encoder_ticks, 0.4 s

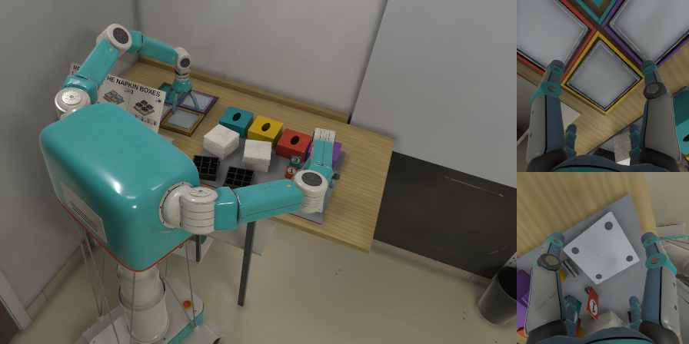R joints 75 45 -72 61 -93 83 82, 584 -293 915, -1 0 -100, -63 78 0, 126, tips 0 -73 123, 73 0 123, 0 72 123, -73 0 123. L joints 97 55 -123 68 -55 59 34, 559 382 921, -1 1 -100, 96 30 0, 126, tips 0 72 124, 73 0 123, 0 -73 124, -73 0 124. Torso joints 467. Base. Camera -425 -781 2023, 58 42 -70, 66 -75 9
2899,2560,1229,2747,994,2996,2980,126,0,-73,123,73,0,123,0,72,123,-73,0,123,3156,2669,648,2820,1420,2724,2439,126,0,72,124,73,0,123,0,-73,124,-73,0,124,467,0,0,2048

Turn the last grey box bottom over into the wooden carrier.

2859,2529,1217,2712,974,2944,2969,126,0,-73,123,72,0,123,0,72,123,-72,0,124,3156,2669,648,2820,1420,2724,2439,126,0,72,124,72,0,124,0,-72,124,-72,0,124,467,0,0,2048
